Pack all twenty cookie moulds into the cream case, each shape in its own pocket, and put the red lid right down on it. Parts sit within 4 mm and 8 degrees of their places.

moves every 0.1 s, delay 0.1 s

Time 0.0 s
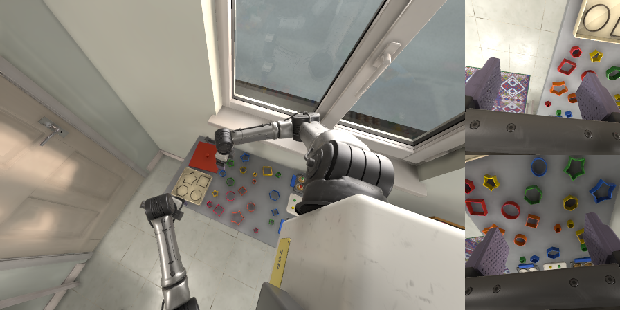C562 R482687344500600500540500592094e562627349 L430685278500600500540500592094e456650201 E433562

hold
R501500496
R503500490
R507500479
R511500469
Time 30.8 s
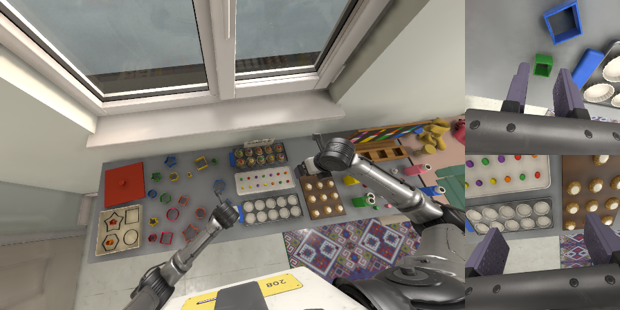C569 R573654293500600500598500520094e638615244 L492701253500600500597500524032e435659195 E488569

L499513500499501500500
L499516500
L500515500500501500488
L500510500
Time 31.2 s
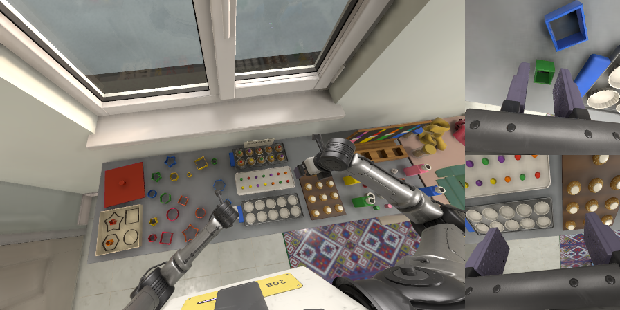C569 R573654293500600500598500520094e638615244 L492705253500600499597500523032e434659195 E488569

L500505500
L500501500
hold
L500500500500500500496
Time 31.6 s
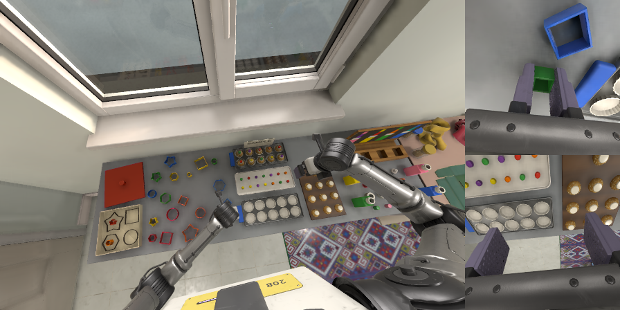C569 R573654293500600500598500520094e638615244 L492708253500600500597500523022e435659195 E488569

hold
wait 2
L500490500
L498480500
L487477500
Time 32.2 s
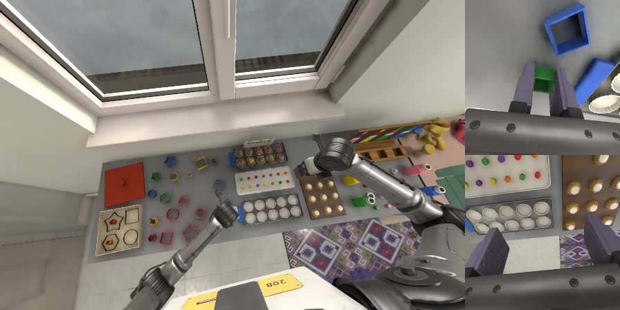C569 R573654293500600500598500520094e638615244 L492705253500600500597500523022e434659195 E488569

L473481500
L458487499
L449491499
L444494499e454487490
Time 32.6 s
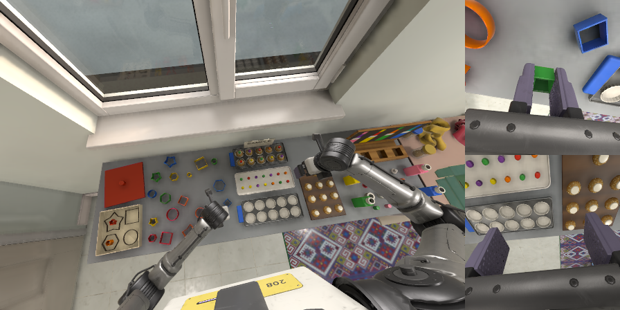C569 R573654293500600500598500520094e638615244 L479698253500600500597500523022e427658193 E488569

L444495500
L443496501500501500500
L444498500
L444499499
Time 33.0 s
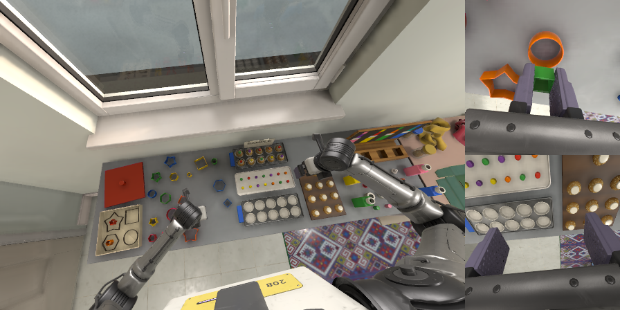C569 R573654293500600500598500520094e638615244 L456696253500600500598500522022e409652189 E488569

L443500499
L443500500
L443500500500501500500
L444500500
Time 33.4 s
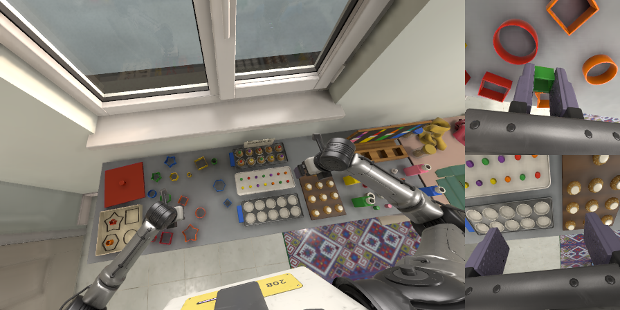C569 R573654293500600500598500520094e638615244 L433696253500600500598500521022e393642183 E488569

L444501500
L444502499
L443502499500501501500
L444502500
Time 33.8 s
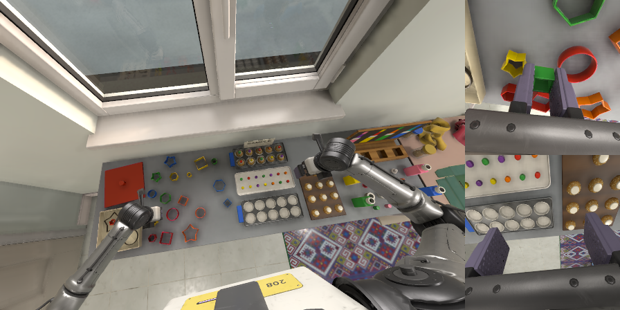C569 R573654293500600500598500520094e638615244 L409696252500600500598500521022e380631180 E488569

L444503500
L445504499
L449505499
L461504500500501500500
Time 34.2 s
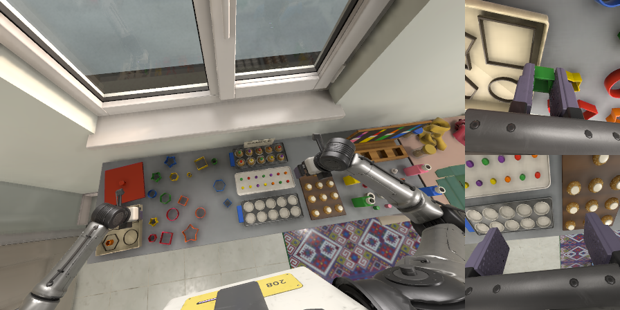C569 R573654293500600500598500520094e638615244 L386698252500600500598500520022e372621178 E488569

L475503500
L488502500
hold
hold
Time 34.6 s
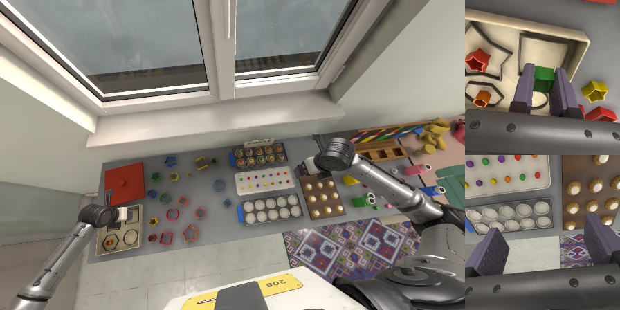C569 R573654293500600500598500520094e638615244 L377699252500600500598500519022e369617179 E488569

hold
hold
L500504500
L500509500
L500514500
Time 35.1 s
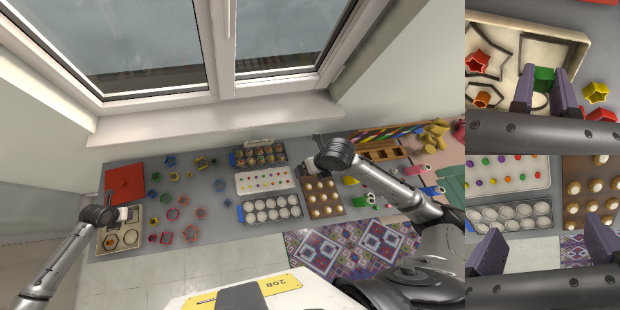C569 R573654293500600500598500520094e638615244 L377700252500600500598500519022e370618179 E488569

L500516500
L500515500
L500511500500500500510
L500506500500499500506
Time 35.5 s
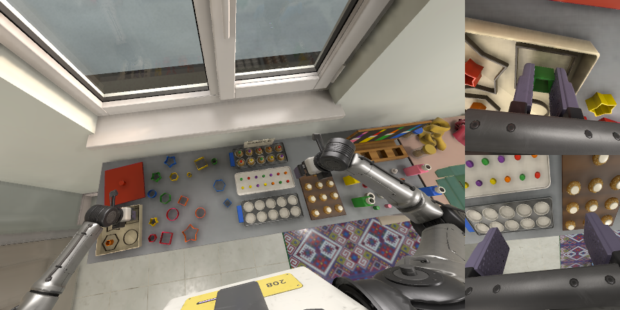C569 R573654293500600500598500520094e638615244 L377706252500600500598500519022e372621180 E488569

hold
hold
hold
L500500500
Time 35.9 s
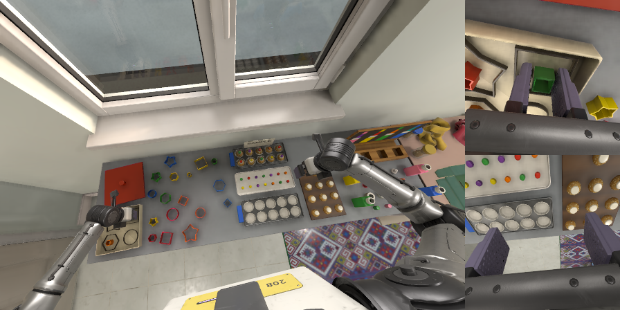C569 R573654293500600500598500520094e638615244 L377707252500600500598500520028e373622180 E488569

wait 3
L500490500
L503480502500501500504
L512477511
L525482521
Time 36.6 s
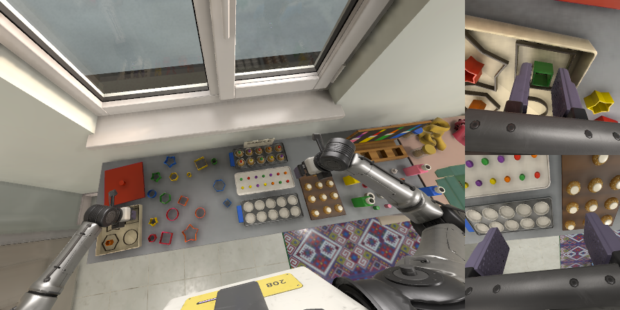C569 R573654293500600500598500520094e638615244 L377703252500600500598500519028e371620180 E488569

L537488530
L543493533500501500500
L544496535
L544498535
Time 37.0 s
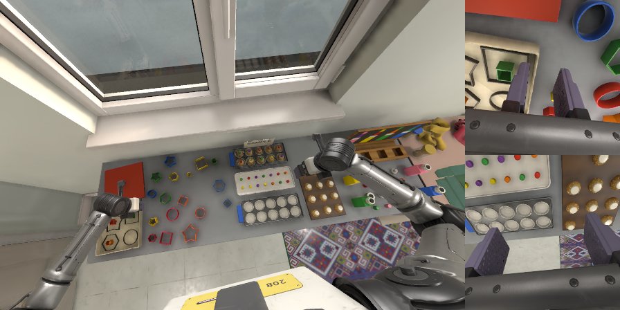C569 R573654293500600500598500520094e638615244 L390697263500600500598500518032e375626187 E488569

L544499535500501500500
L544501535
L544502536500501500500
L545503535501501500500
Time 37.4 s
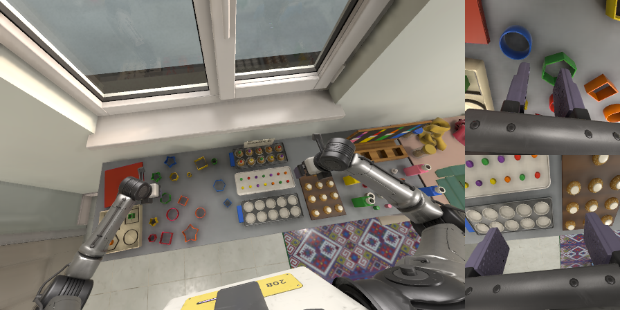C569 R573654293500600500598500520094e638615244 L408697278500600499599501517032e385637201 E488569

L544503535
L544504534500501499500
L542505534
L540506532500501500500
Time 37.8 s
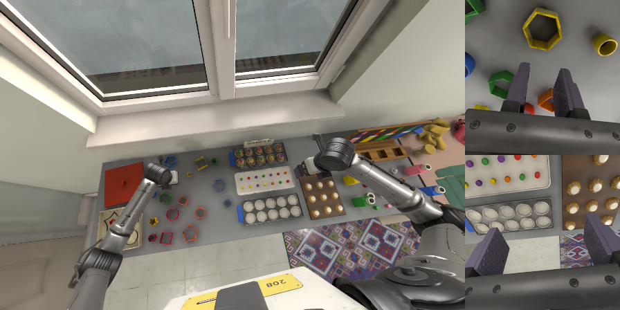C569 R573654293500600500598500520094e638615244 L427698292500600500599500516032e398644216 E488569

L531506524
L520505516501501500500
L508503507
hold
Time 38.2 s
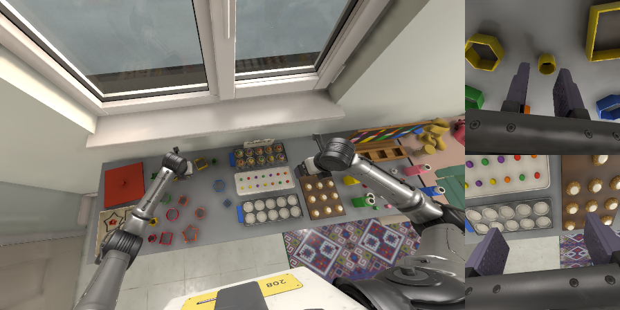C568 R573654293500600500598500520094e638615244 L439700302500600500599500515032e409647227 E488569

hold
hold
L500506499
L500513499
L501517499
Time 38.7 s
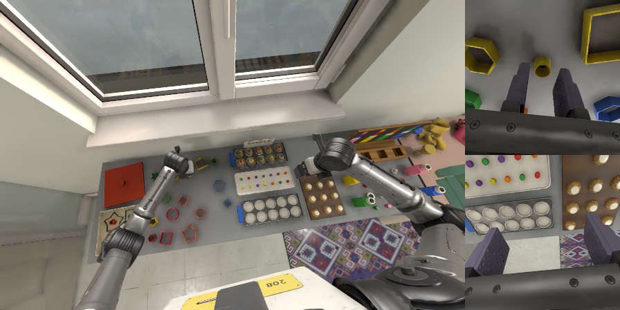C569 R573654293500600500598500520094e638615244 L440701303500600500599500514032e410647228 E488569

L501515500499500500488
L500510500
L499504500500500500500
hold
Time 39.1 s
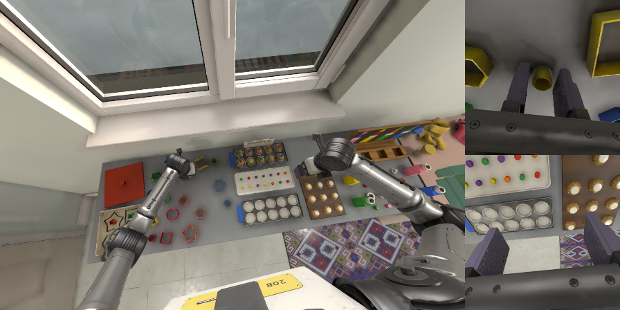C569 R573654293500600500598500520094e638615244 L441707303500600499599500514028e412647228 E488569

hold
hold
L501501500500500500496
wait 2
L500490500
L499480498
